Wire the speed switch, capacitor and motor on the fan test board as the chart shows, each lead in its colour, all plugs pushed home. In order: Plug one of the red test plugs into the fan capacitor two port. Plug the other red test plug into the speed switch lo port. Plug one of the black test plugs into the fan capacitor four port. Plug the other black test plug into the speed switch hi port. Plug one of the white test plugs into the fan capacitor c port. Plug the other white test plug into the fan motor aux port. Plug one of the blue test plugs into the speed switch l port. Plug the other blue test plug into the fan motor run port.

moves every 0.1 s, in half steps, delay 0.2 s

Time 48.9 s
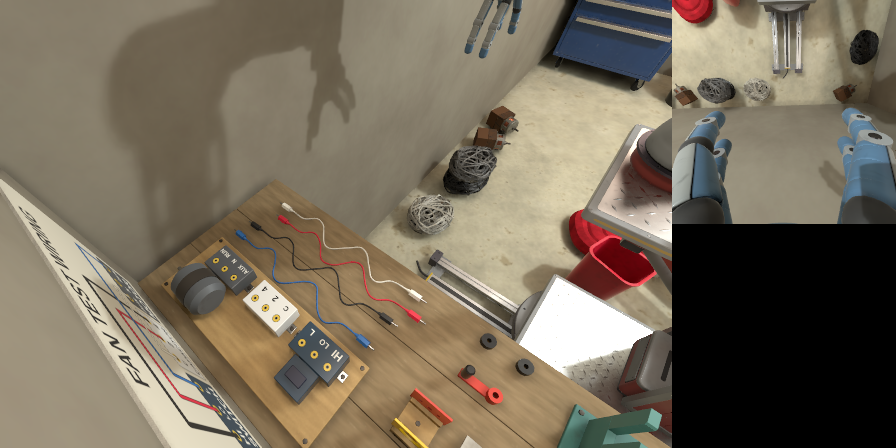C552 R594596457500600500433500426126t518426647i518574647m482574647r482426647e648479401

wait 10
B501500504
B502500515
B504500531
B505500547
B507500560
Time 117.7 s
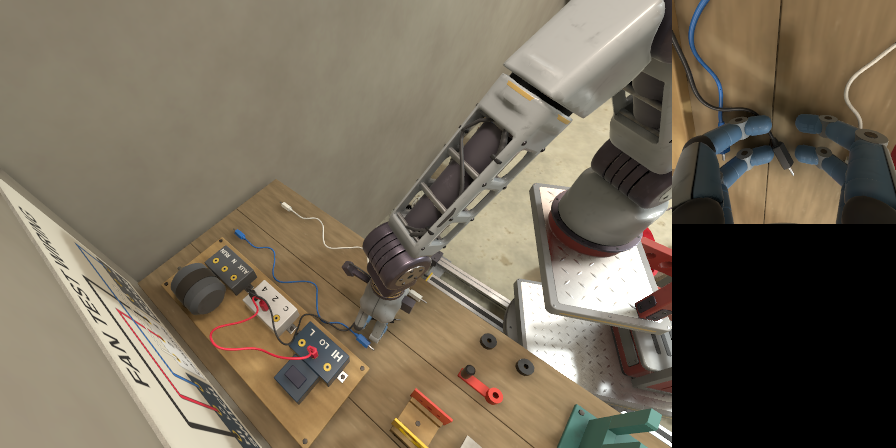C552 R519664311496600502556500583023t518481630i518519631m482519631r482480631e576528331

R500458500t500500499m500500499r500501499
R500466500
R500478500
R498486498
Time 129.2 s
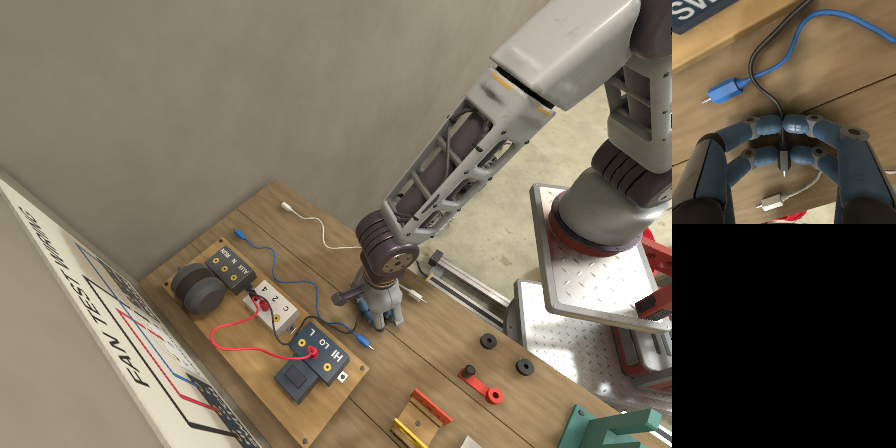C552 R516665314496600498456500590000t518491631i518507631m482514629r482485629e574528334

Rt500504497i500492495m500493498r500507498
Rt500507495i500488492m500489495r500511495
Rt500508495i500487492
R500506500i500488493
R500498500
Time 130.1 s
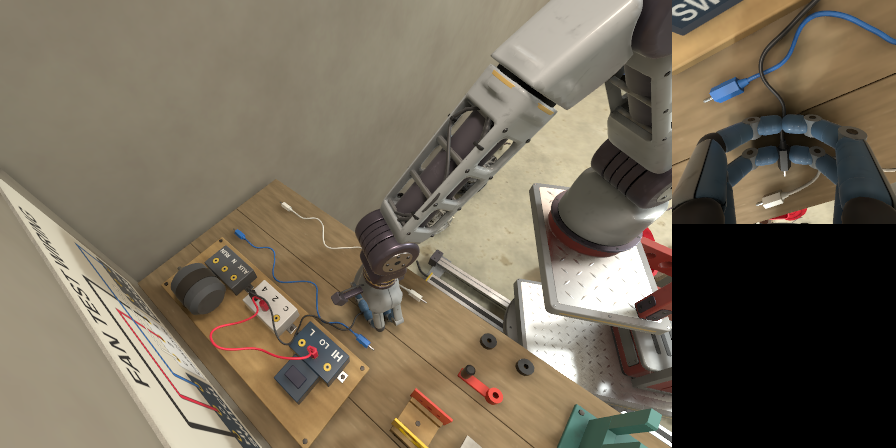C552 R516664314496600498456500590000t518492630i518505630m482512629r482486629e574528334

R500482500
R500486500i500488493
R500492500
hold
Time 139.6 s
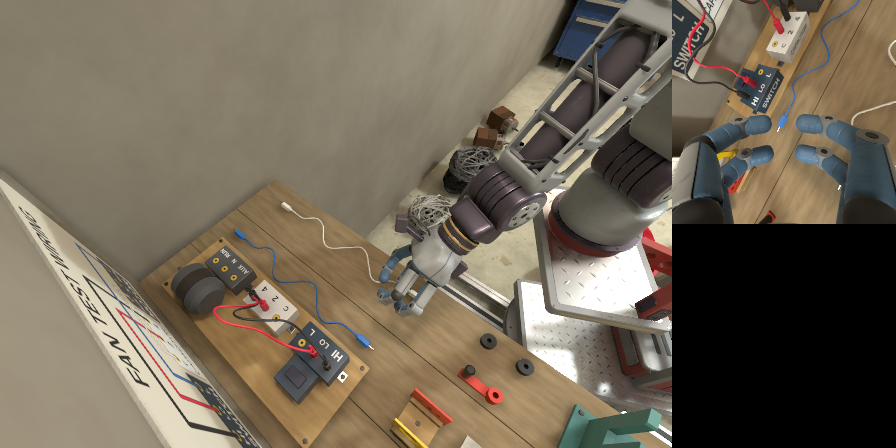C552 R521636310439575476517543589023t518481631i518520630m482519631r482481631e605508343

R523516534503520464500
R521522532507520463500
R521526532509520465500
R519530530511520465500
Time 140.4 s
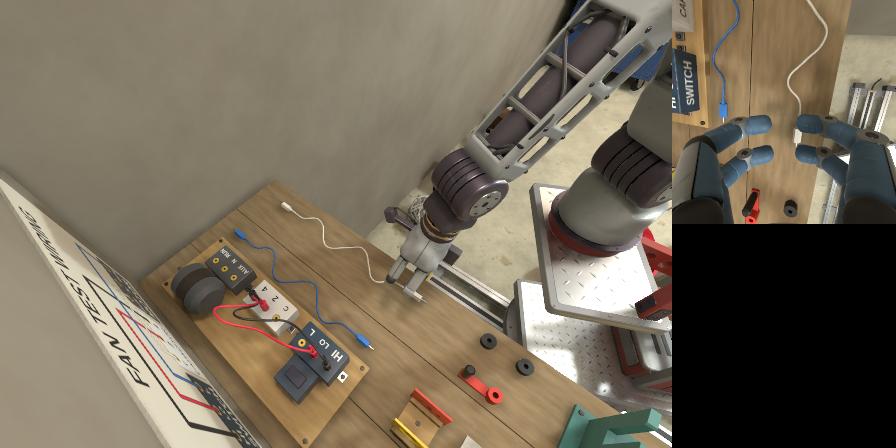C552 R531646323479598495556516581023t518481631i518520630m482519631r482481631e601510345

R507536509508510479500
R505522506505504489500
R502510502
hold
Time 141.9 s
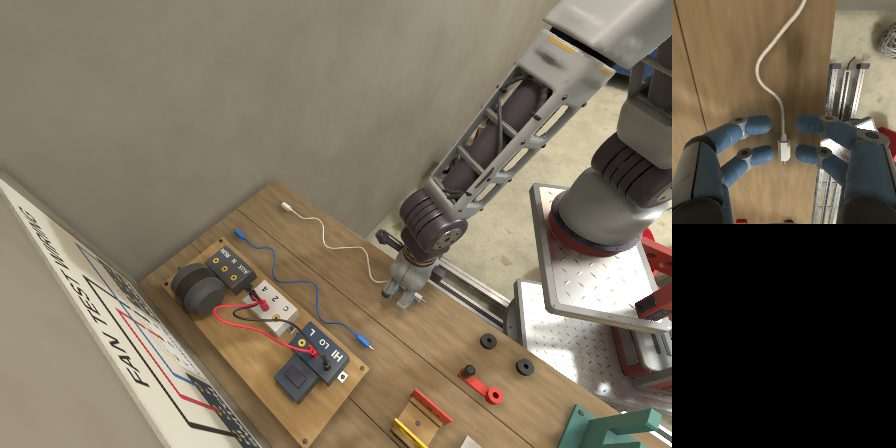C552 R534662324497600503565499576023t518481631i518520630m482519631r482481631e584520338

R502510502
Rr500499502
hold
Rm500501502
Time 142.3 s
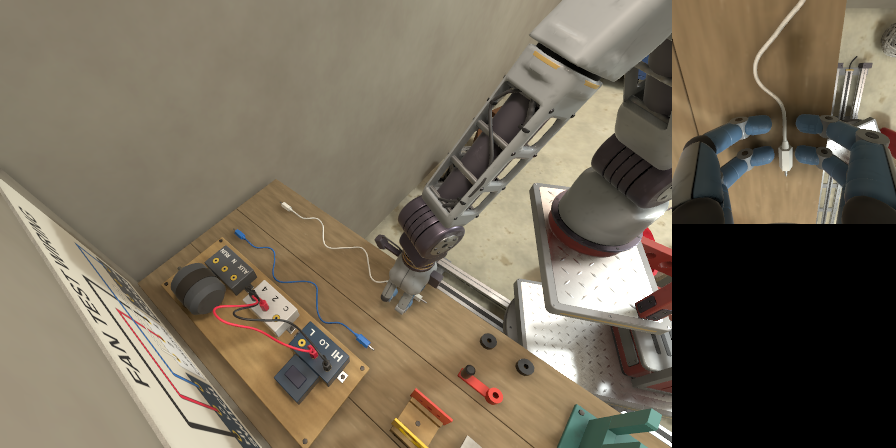C552 R534665324497600503565500576023t518481630i518520630m482519629r482481629e582521338

Rt500503501i500497501m500498502r500502502
Rt500504500i500495500m500496501r500503501
Rt500504500
Rt500503500i500495500m500496501r500504501
Rt500503500i500495500m500497501
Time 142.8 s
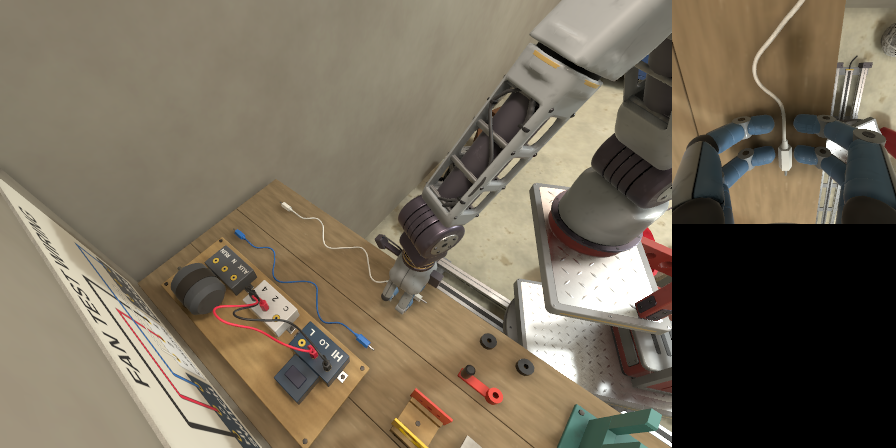C552 R534665324497600503565500576017t518484630i518517630m482517629r482483629e582521338

Ri500495500m500497501
Rt500503500i500495500m500497501r500503501
Rt500503500i500495500m500501501r500498501
Rt500503500i500495500
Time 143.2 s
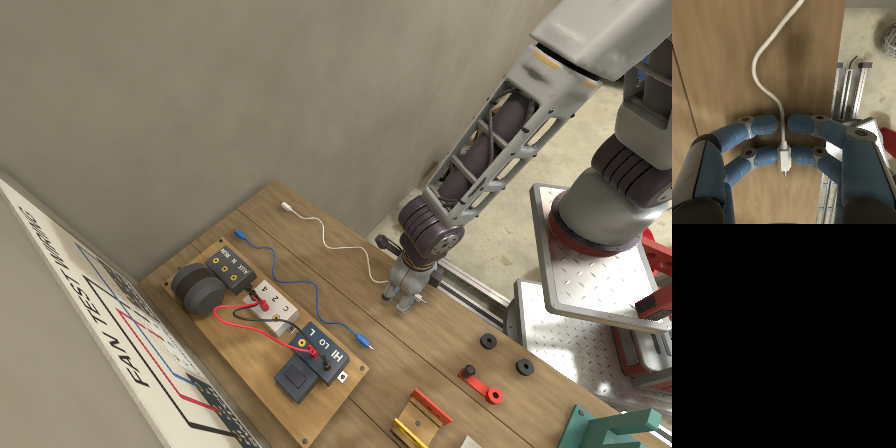C552 R534665324497600503565500576008t518487630i518511630m482514629r482485629e582521338

Rt500503500i500495500
Rt500503501i500496501m500502502r500498502
Rt500503501i500496501
Rt500503500i500495500
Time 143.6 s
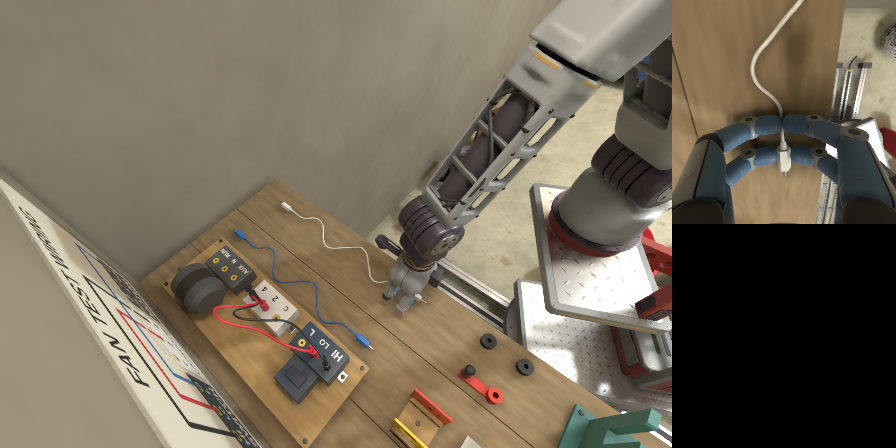C552 R534665324497600503565500576000t518490630i518506630m482514629r482485628e582521338

Rt500504500
Rt500501499i500496498m500498500r500502500
Rt500504497i500492495m500494498r500506498
Rt500507495i500488492m500489495r500510495
Ri500488492r500510495
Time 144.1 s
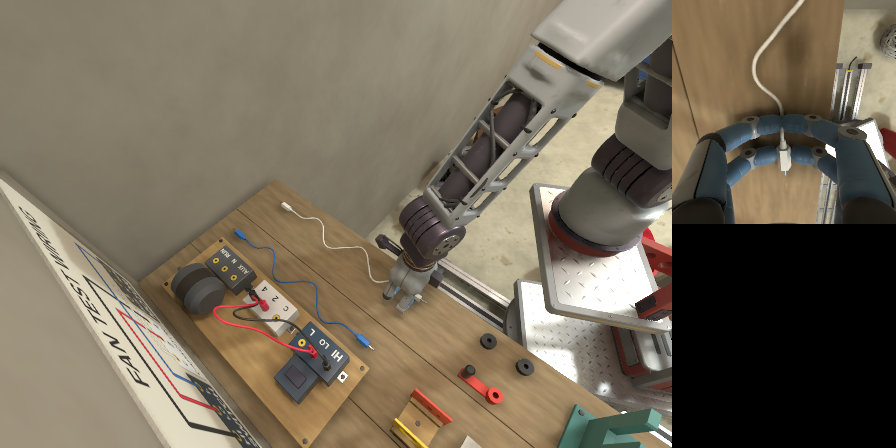C552 R534665324497600503565500576000t518491631i518506631m482514629r482485629e582521338

R500502500i500488493r500509496
R500494500
R500484500
R500476500r500509496
R500474500
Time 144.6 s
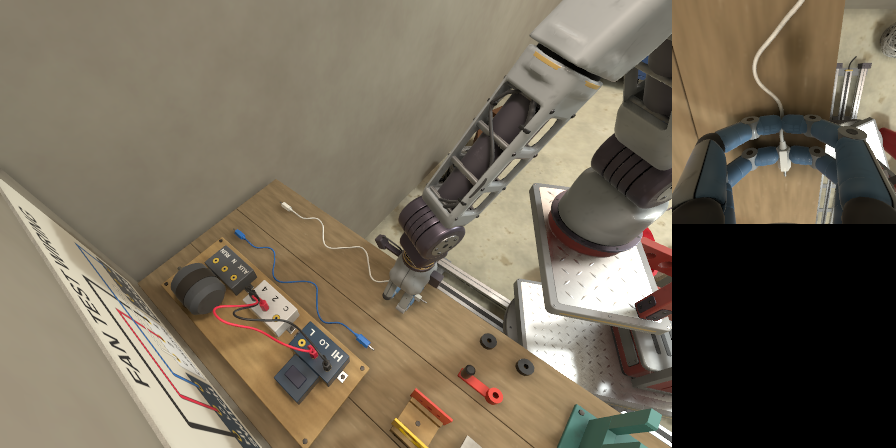C552 R534665324497600503565499576000t518491630i518505630m482512629r482486628e582521338

R500478500t500508496r500510496
R500484500
R500490500
Rt500508495i500487492m500490495
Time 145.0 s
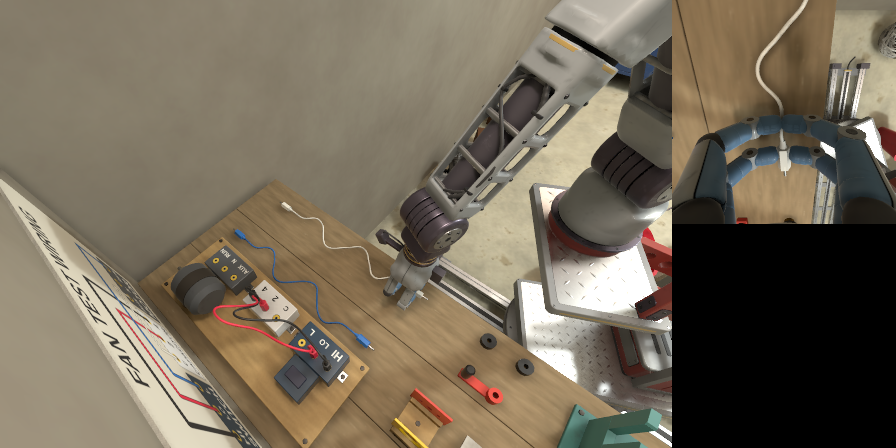C552 R534660324497600503565500576000t518491630i518505630m482512629r482486629e586519339

hold
hold
R494486499495496511500
R486470497490490523500
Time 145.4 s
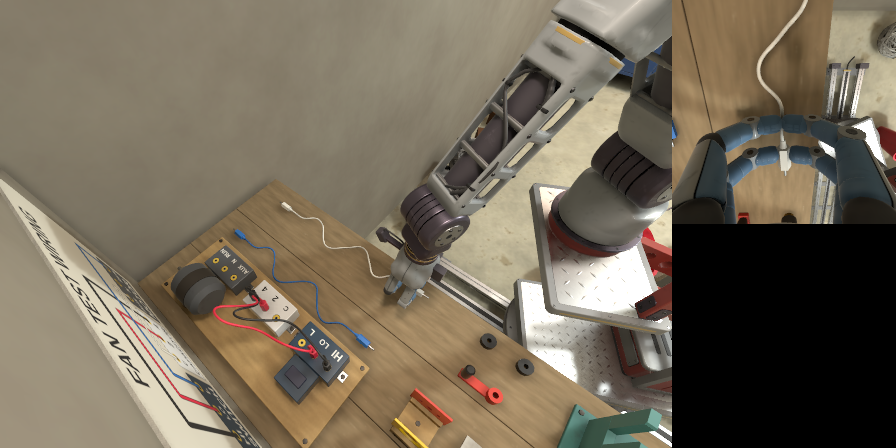C552 R534659324497600503565499576000t518492631i518505631m482512629r482487629e586518339

R480460496489484531500
R473464493489482533500
R469468491491480533500
R465472491493480535500
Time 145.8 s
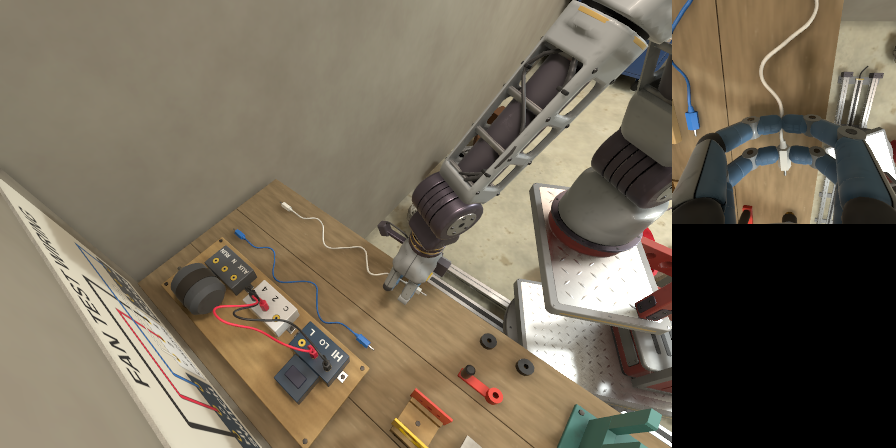C552 R532655323487599499561509579000t518492631i518505631m482512629r482487629e592514342

R461474490493480535500
R459476488495480535500
R455478488497480536500
R453482488499482536500
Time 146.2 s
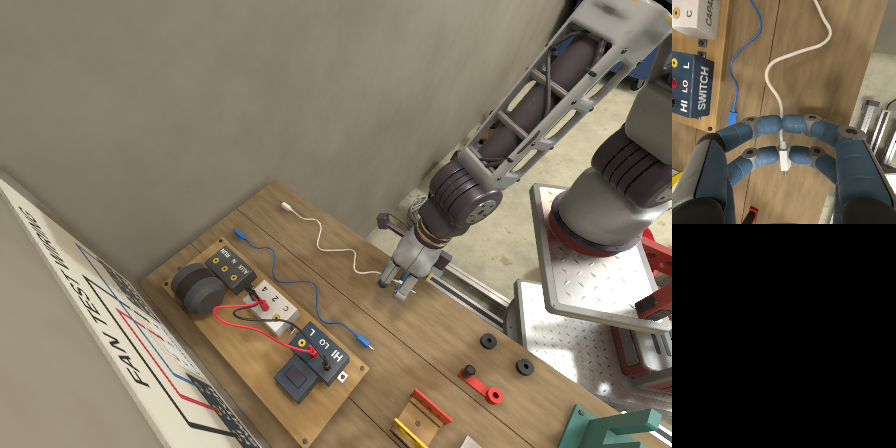C552 R524648321463592489543528586000t518492631i518505631m482512629r482487629e597511344

R453484488499482536500r500510495
R451486487502482538500
R450486485504484538500
R448488485506484538500
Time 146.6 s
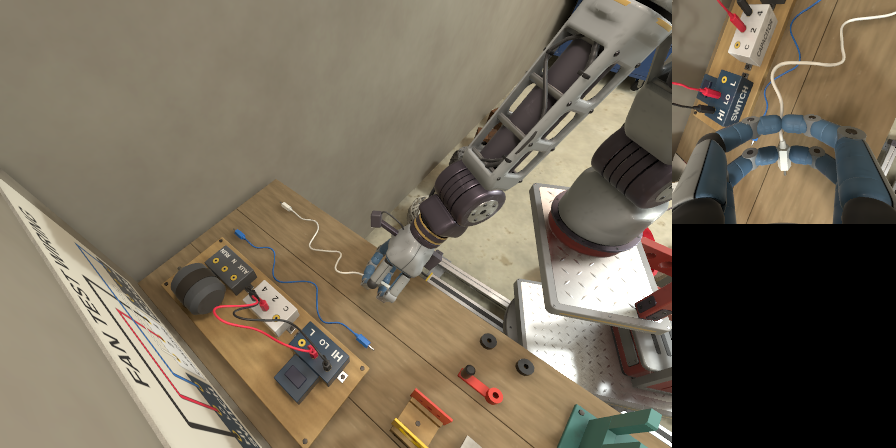C552 R514643318443580482523537590000t518492631i518505631m482512629r482487629e596512344

R448486485506484538500
R449488487508486537500
R448488485508488537500
R448488485510488539500
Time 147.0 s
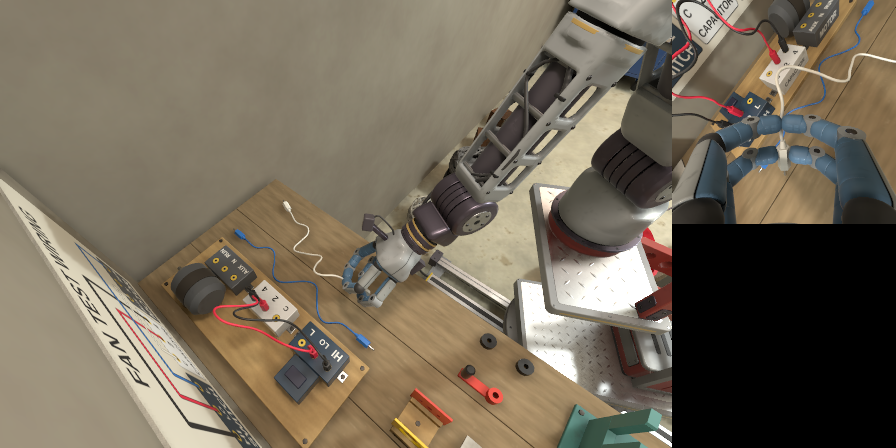C552 R503640315427564476503537593000t518492631i518505631m482512629r482487629e590515342

R448488485510490539500
R451488487512492539500
R451490487512494539500
R448490485512494539500
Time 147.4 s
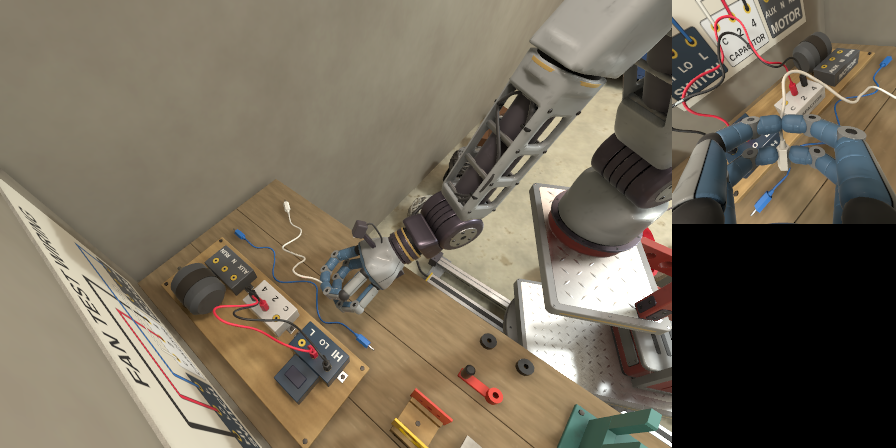C552 R492637312415545473486529595000t518492630i518505631m482512629r482487629e581522339

R446494483512496539500
R442496483510496539500
R438502484510498537500
R436506484507500535500
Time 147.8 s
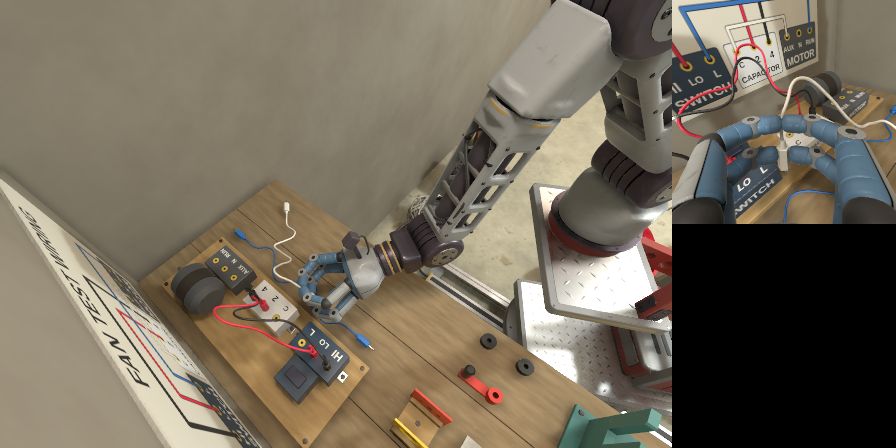C552 R481634309407523473476516596000t518492630i518505631m482512629r482487629e571531336

R442512483507500529500
R450514485504500522500
R471508491501500514500
R490506497
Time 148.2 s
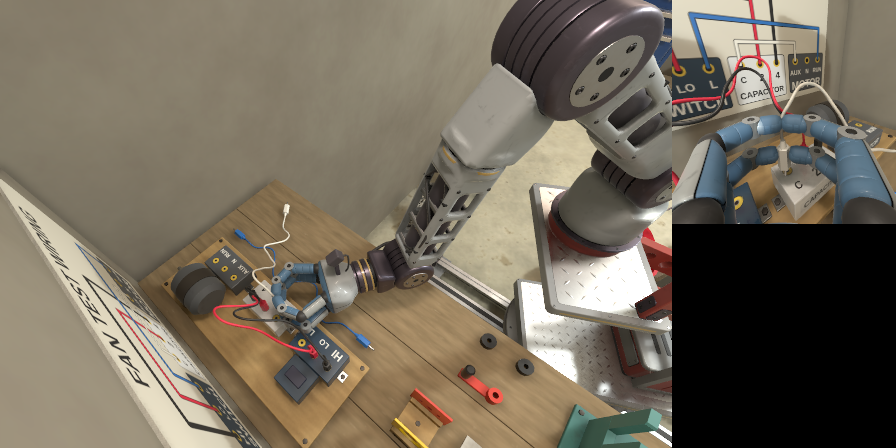C552 R469635306404502473473505596000t518492630i518505631m482512629r482487629e559544332

R500502500
hold
R500500500
hold
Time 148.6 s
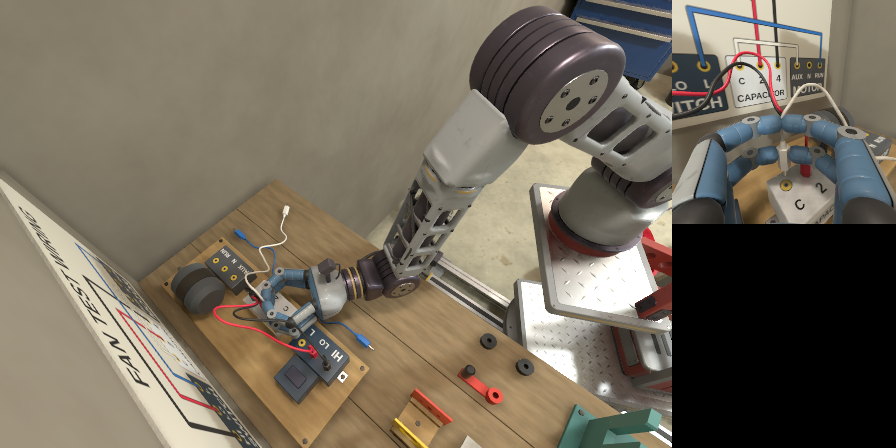C552 R465636304404496473473502596000t518492630i518505631m482512629r482487629e556549331

hold
R500504500
R502510502
R502514502
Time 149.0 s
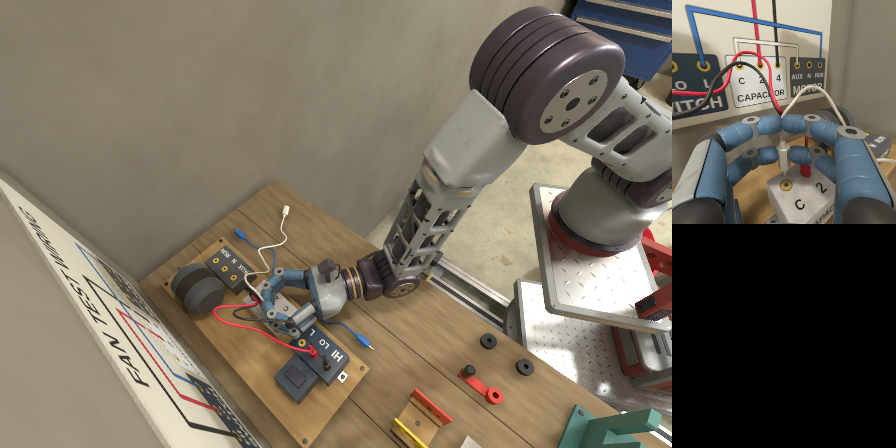C552 R465636304404497473473502596000t518492630i518505631m482512629r482487629e556549331

R502514500
R500514500
R500514500
R500512500
